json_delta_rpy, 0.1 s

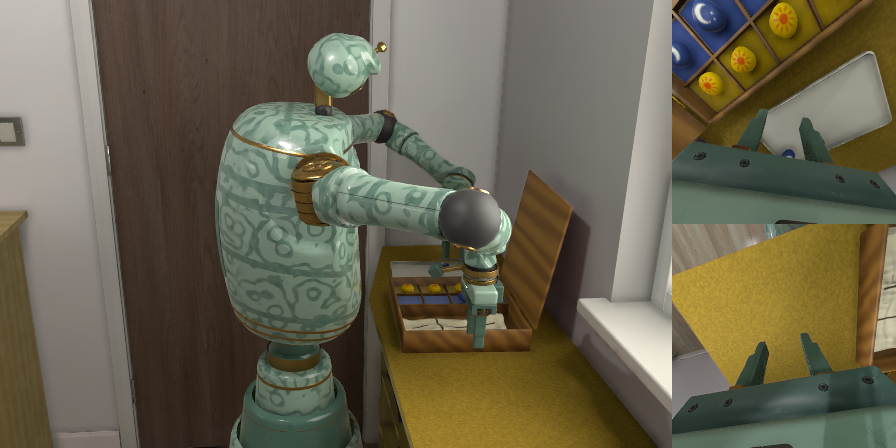R 369 -215 138, 0 1 -100, 0 100 1, 46. L 430 315 89, 0 0 -100, -66 75 0, 46. Base. Camera 55 -1457 808, 3 94 -33, 100 -3 0

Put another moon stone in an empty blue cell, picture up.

{"left": {"position": {"x": -0.3, "y": 15.2, "z": -0.4}, "rotation": {"roll": -0.1, "pitch": 0.0, "yaw": 3.8}}}
